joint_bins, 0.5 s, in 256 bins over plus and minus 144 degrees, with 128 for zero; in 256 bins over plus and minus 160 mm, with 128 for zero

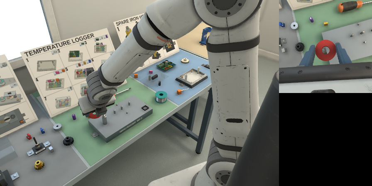R joints -45 9 130 -56 22 -95, 439 285 129, 54 10 -84, 18 -98 -1, 49. Torso joints 412. Camera -158 328 644, 75 -28 -60, -36 -93 -1

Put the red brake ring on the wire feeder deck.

132 129 129 126 126 128 91 128
